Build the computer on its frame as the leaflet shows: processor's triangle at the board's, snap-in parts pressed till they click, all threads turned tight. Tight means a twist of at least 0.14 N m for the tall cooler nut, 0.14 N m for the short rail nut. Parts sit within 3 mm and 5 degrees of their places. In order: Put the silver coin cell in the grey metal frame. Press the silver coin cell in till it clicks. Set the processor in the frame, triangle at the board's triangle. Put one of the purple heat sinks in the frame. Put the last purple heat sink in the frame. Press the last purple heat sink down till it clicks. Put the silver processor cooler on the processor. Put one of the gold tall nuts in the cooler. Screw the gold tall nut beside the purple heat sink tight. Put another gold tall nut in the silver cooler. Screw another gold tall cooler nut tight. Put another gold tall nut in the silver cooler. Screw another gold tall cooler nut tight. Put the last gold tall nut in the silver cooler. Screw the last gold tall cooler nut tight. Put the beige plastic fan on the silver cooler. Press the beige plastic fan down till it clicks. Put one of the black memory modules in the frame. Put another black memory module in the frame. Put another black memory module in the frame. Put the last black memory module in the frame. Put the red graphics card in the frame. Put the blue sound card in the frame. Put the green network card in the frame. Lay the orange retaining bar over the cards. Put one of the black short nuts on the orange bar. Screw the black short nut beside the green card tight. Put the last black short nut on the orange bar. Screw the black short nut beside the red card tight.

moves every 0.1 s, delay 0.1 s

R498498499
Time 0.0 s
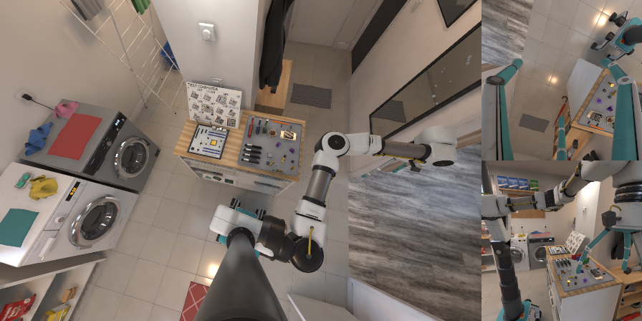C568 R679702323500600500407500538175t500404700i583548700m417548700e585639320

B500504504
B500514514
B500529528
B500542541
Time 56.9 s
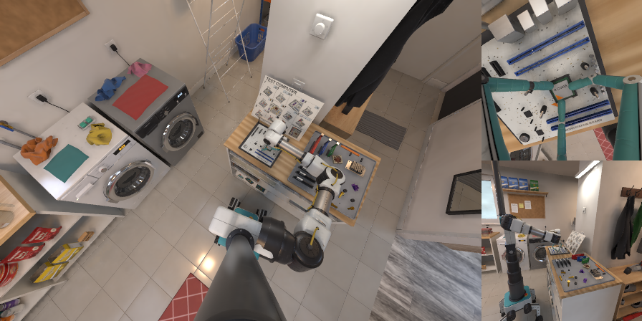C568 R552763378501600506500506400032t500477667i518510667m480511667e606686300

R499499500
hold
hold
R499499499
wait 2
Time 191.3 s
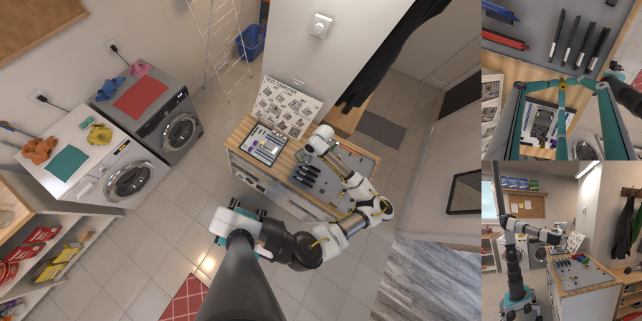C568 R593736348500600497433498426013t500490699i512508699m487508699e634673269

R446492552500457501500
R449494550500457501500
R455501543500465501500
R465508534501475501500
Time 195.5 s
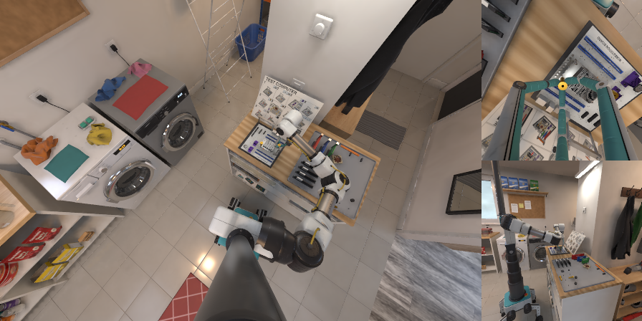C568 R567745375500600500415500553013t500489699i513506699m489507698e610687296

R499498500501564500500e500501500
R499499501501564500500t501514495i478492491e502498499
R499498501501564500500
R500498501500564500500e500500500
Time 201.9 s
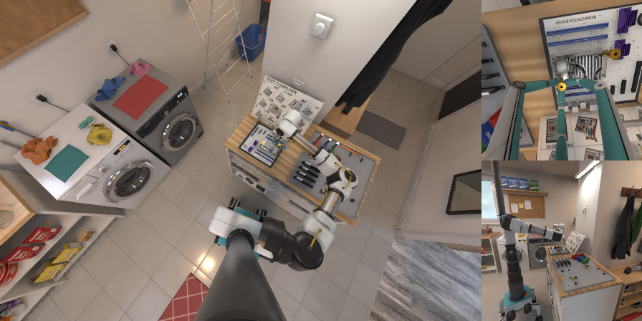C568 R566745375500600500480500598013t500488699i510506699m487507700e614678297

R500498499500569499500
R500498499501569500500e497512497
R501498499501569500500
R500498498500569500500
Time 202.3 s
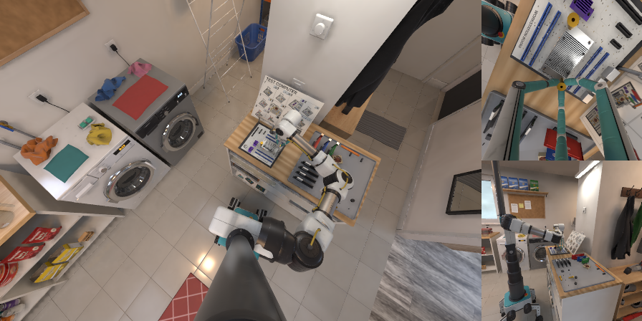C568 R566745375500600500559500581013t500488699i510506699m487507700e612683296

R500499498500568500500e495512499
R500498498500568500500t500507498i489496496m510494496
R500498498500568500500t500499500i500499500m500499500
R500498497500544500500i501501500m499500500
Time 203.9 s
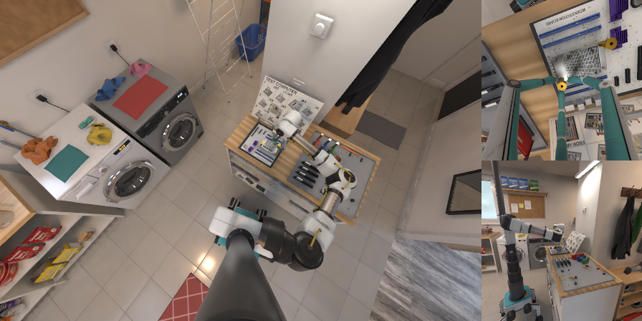C568 R566745375500600500477500597030t500479699i518511700m481510700e613679296

R499499500500431500500
R499499500500431499500e503488501
R499499499500432499500
R498498499500431500500
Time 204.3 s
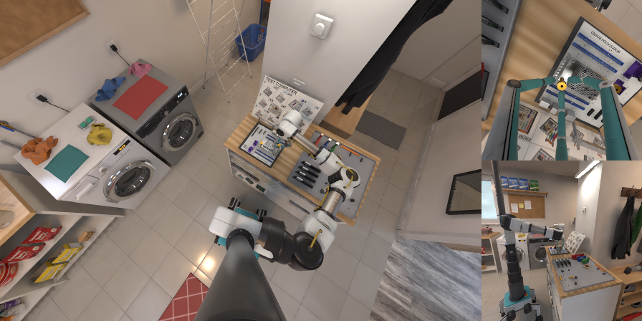C568 R566745375500600500413500549030t500479699i518511700m481510700e614676297

R499499499500431500500
R499499500500431500500
R499499500500431500500e502490501
R498498500500431500500
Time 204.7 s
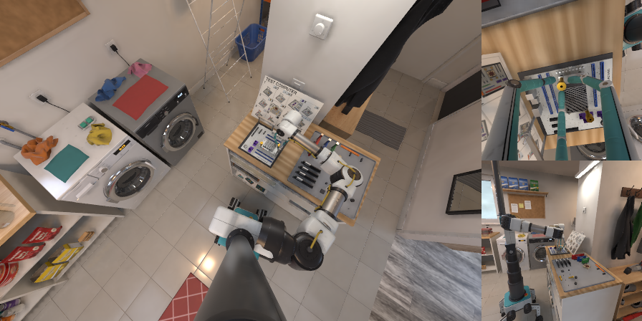C568 R566745375500600500405500468030t500479699i518511700m481510700e615672297

R498499499500432499500
R498499499500432500500
R498499499500431500500
R499499499500431500500t500505500i496497500m505497500e502492500
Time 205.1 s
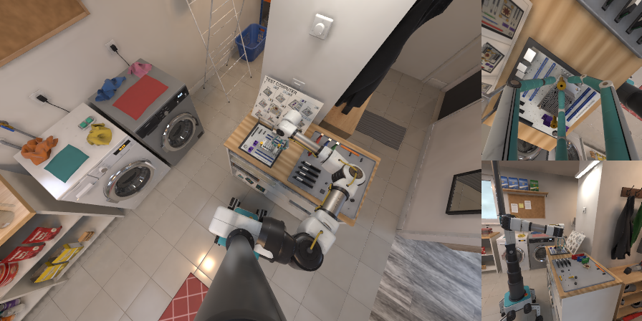C568 R566745375500600500460500408030t500479699i518511700m481510700e616669298

R499499499500431500500
R499498500501444500500t500505500i495497500m505497500
R499498499500466500500t500505500i495498500m505497500
R499499499t500505500i495498500m505498500
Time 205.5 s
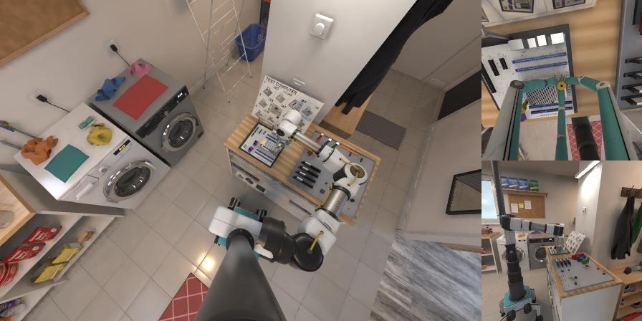C568 R566745375500600500534500406018t500484699i513507700m487507700e616667298

R499499499500496500500t500501500i498499499m503499499
Rt500506497i492495496m510496496
Rt500512495i485490493m517491493
Rt500515494i481488492m520490491
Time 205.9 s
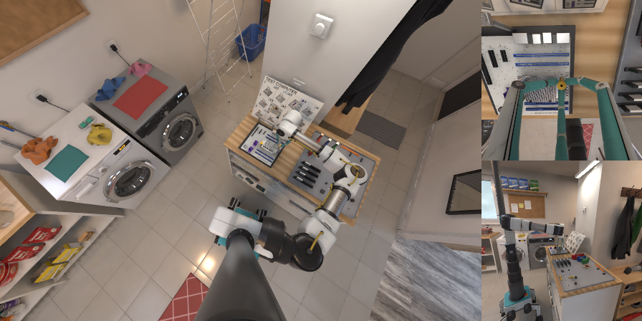C568 R566745375500600500540500408015t500486699i512507699m488506700e616667298

R499498500500513500500
R499498499500535500500
R499498499500555500500e500504499
R499498499500565499500
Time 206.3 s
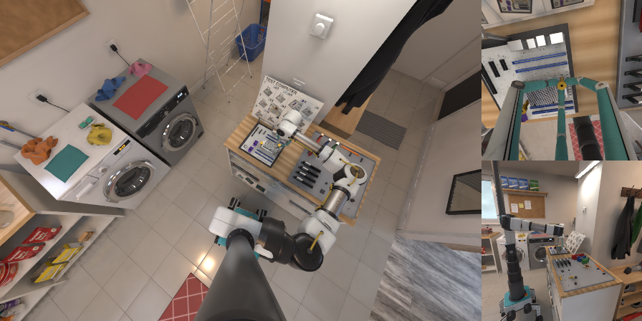C568 R566745375500600500517500402013t500487698i512506699m489506699e616667298

R499498499500568499500t500512496i483490493m516492493
R499498499500569500500t500514495i481489492m518491492
R500498499500569500500e500508498
R500498499500569500500
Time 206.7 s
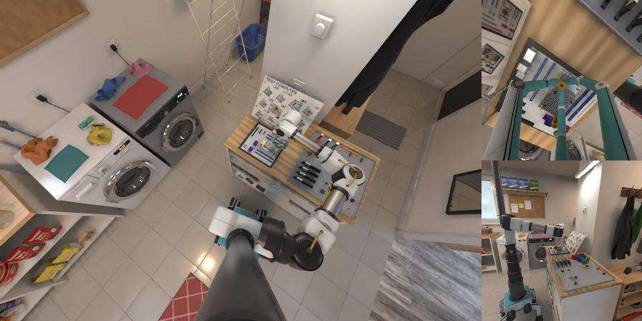C568 R566745375500600500440500420013t500487698i512506699m489506699e616670297

R499498499500568500500
R499498498500568500500e499506499
R499498498500569500500
R499498498500569500500
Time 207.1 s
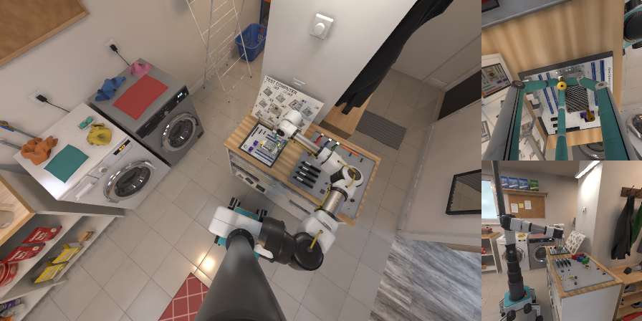C568 R566745375500600500400500490013t500487698i512506699m489506699e615672297

R499498498500569500500
R498498498500569500500
R498498499500569500500e497509500
R498498499500569500500
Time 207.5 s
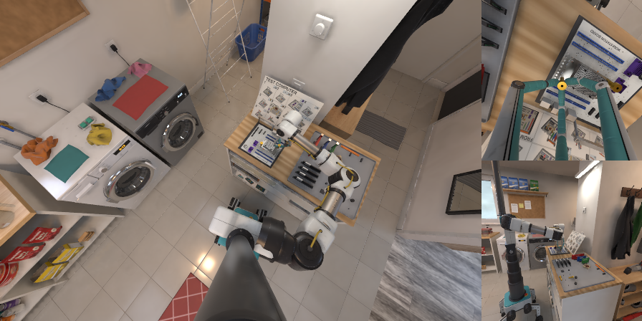C568 R566745375500600500426500567013t500487698i512507699m489506699e615676296

R498498499500569500500
R498498499500569500500
R498498499500568500500e497510499
R498498499500568500500
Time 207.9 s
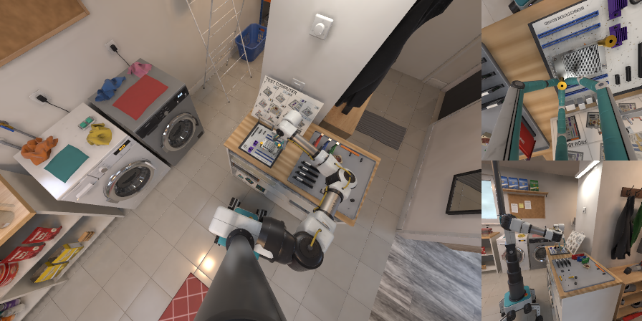C568 R566745375500600500501500600013t500487698i512507699m489506699e613679296

R498498499500569500500
R498498499500569500500
R498498499500569500500e495512499
R498498500500569500500
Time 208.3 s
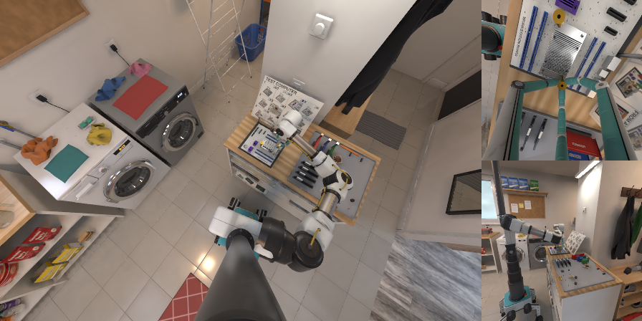C568 R566745375500600500574500567013t500487698i512506699m489506699e612684296

R498498500500569500500t500506498i490495496m509495496
R499498500500569500500t500501500i500500501m501500500e494513498
R499498499500544499500t500499500i501500500m500501500
R499498500500499499500t500499500i501501500m499501500
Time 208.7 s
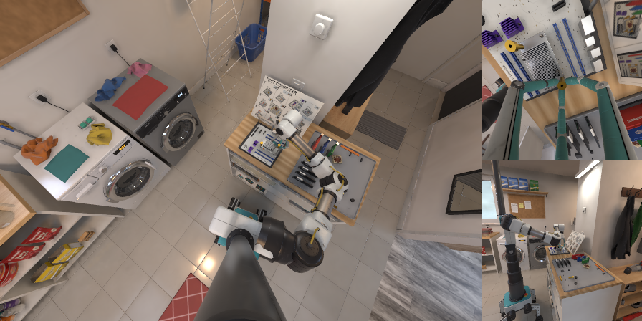C568 R566745375500600500600500491016t500486699i514507700m488507699e610688296

R499499500500460499500t500499499i501501499m498501499
R499499500500439500500t500498500i502501500m498501500
R499499499500433500500t500494500i504503500m495503500e509484500
R499499499500431500500t500495501
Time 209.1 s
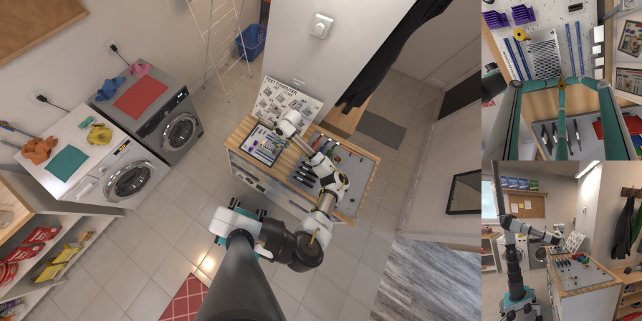C568 R566745375500600500594500533021t500483698i515508700m486509699e610687296

R499499499500431500500
R499499499500431500500m499500500
R498499499500431500500
R498499499500431500500
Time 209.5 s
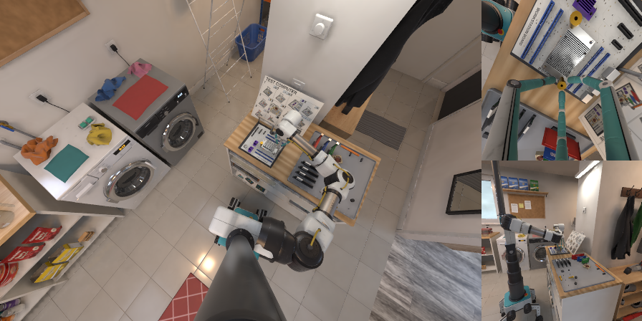C568 R566745375500600500539500592029t500479699i518510700m482511699e613682296

R498499499500431500500e504488501
R499498500500431500500
R499499499500431500500
R499499499500432500500
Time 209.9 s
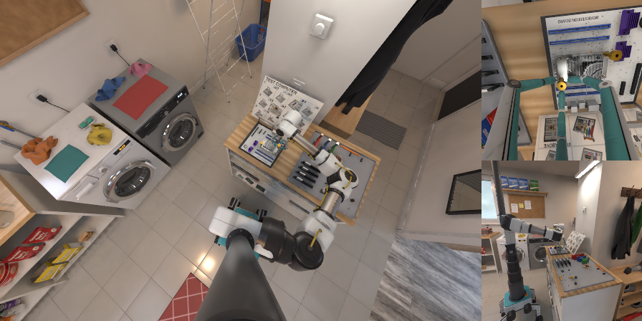C568 R566745375500600500457500590029t500479699i518510700m482511699e614678297

R499499499500432499500e503488501
R499499500500431499500
R499498500500431499500
R499498500500431500500
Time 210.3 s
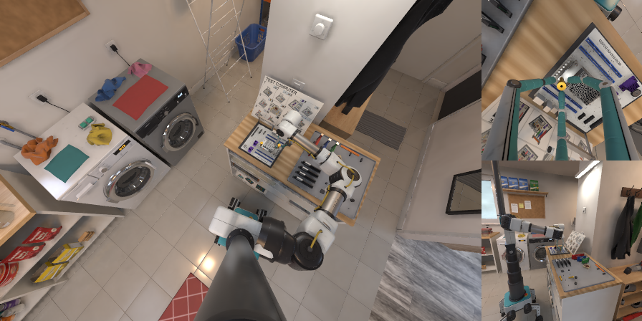C568 R566745375500600500404500529029t500479699i518510700m482511699e615674297

R499499499500431500500
R499499499500431500500
R498499499500431499500e502490501
R498499499500432499500
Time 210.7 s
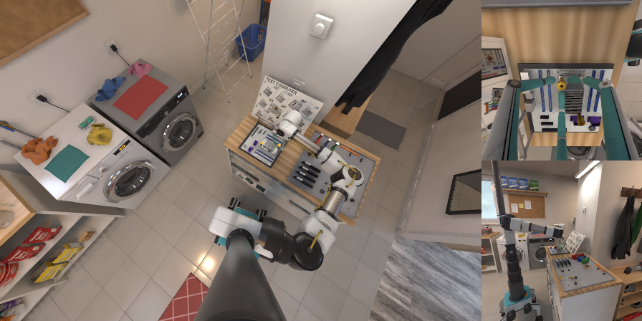C568 R566745375500600500414500449029t500479699i518510700m482511699e615672297

R498498500500432500500
R499498499500431500500
R499499499500431500500t500504500i496497500m504498500
R499499499500431500500e501492501
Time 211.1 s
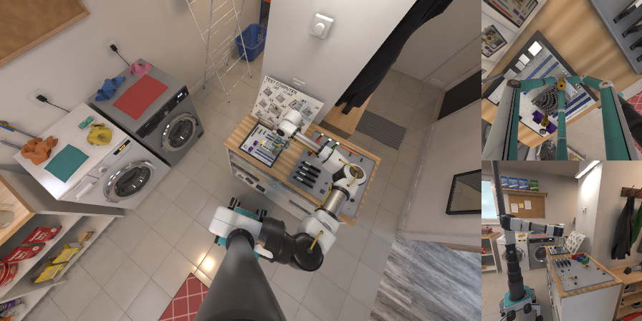C568 R566745375500600500480500402029t500479699i518510700m482511699e616668298

R498499500500444500500t500504500i496498500m504498500
R499498500500466500500t500504500i495498500m504498500
Rt500504500i495498500m504498500
R499499499t500504500i500499500m504498500
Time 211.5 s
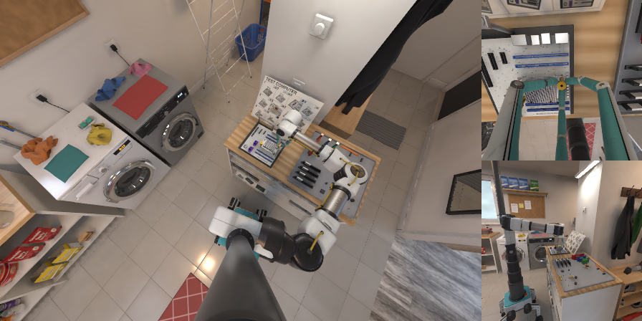C568 R566745375500600500539500408017t500485699i513508700m487508699e616666298

Rt500502499i496497498m503498499
Rt500508497i489493495m509494496
Rt500511496i484491494m513492494
R498499499500503500500i486492495
R498498499500523500500m512493495
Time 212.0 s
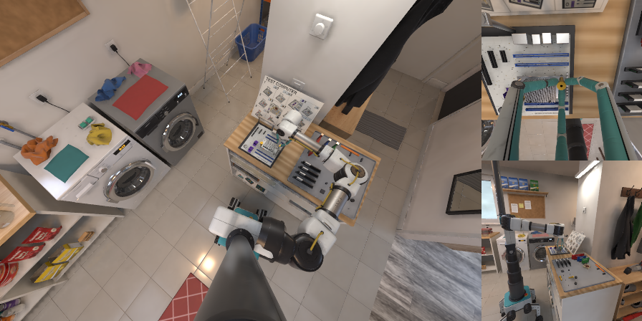C568 R566745375500600500540500408014t500486699i511507699m489506699e616666298

R498498499500545500500
R498499499500561500500
R499499499500567499500e500506498
R499499500500568499500t500511496i485492494m511491495
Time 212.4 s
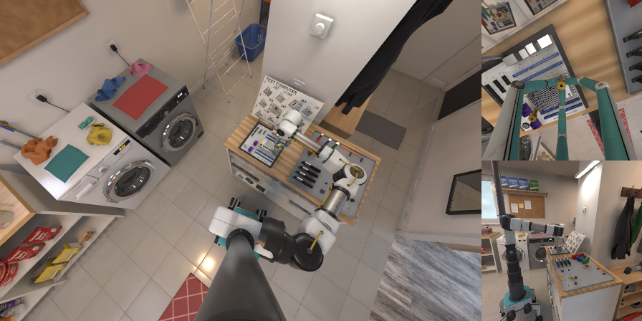C568 R566745375500600500488500401014t500486699i512506699m490507699e616668298

R499498500500569500500t500513495i483491493m513490494
R499499500500569500500t500514495i482490492m515489493
R499499499500569500500t500514495i481489492m516488493e500507498
R499498499500569500500
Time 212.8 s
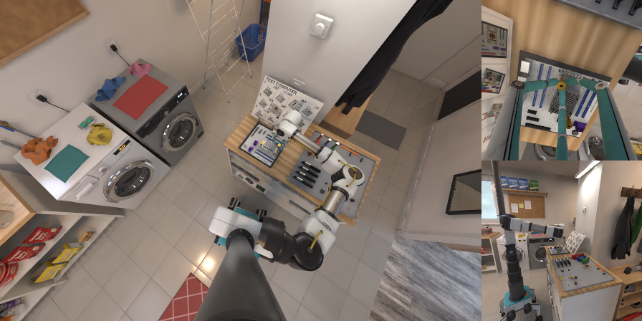C568 R566745375500600500419500442013t500487699i511507699m490507699e615671297

R499498499500569500500
R499498499500569500500
R499498499500569500500e498508500
R499499499500569500500
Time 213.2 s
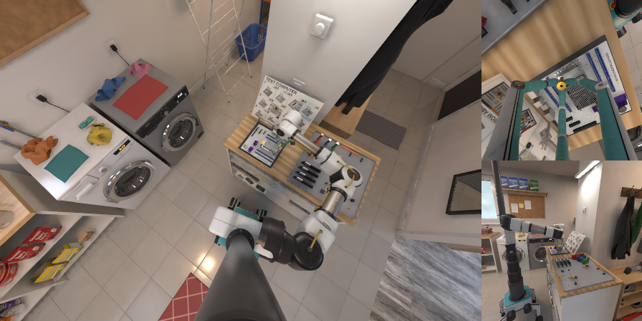C568 R566745375500600500402500521013t500487698i511507699m489507699e615673297

R499498499500569500500m516487492
R499498499500568500500
R499499499500568500500e497510499
R499499499500569500500
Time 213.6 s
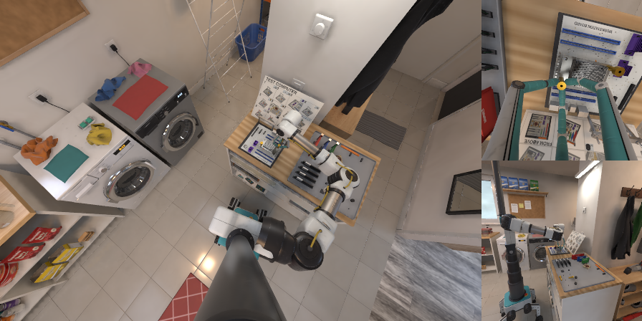C568 R566745375500600500450500587013t500487698i511507699m490507699e614676296

R499498498500569500500
R499498498500569500500e497510499
R499498498500569500500
R498498499500569500500i481487492m515486493
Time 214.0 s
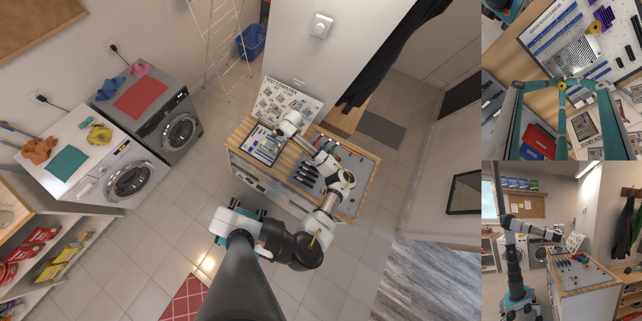C568 R566745375500600500531500595013t500487698i511507699m490507699e613680296

R498499499500569500500
R498499499500568500500e495512499
R498498499500568500500t500510497i486491494m511489495
R498498499500569500500t500504499i495497498m504497498
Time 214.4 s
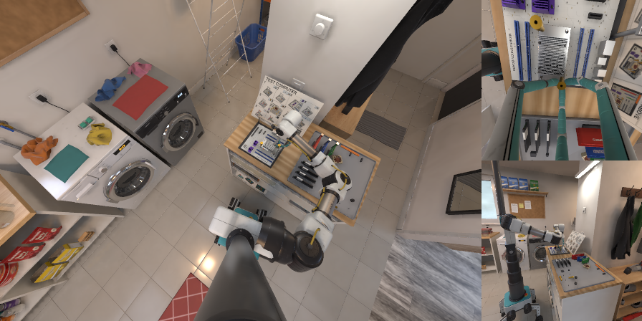C568 R566745375500600500591500542013t500486698i511507699m490507699e611685296

R498499499500561500500t500499500i500501500m500501500
R498499499500523500500i501501500m499501500
R498499499500478499500t500498500i501501500m498500500e503493501
R499499499500446499500t500498500i502501500m497500500
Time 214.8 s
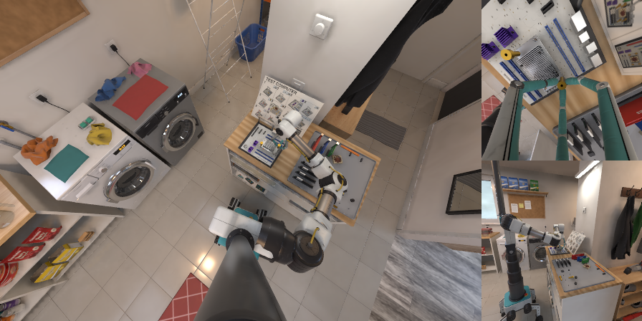C568 R566745375500600500599500489017t500485699i513508700m489509699e609689296

R499499499500434500500t500495500i505502500m495502500
R499498499500432500500m495502500
R499498500500432500500e507484501
R499498500500431500500t500499501
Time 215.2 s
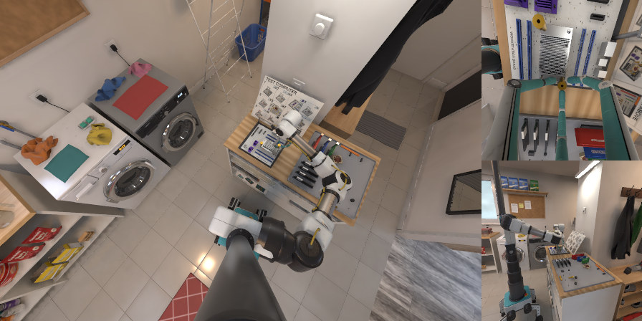C568 R566745375500600500579500561028t500480699i518511700m483511699e611685296

R499499500500431500500
R498499499500431500500m499500501
R498499499500432500500
R499498499500432500500
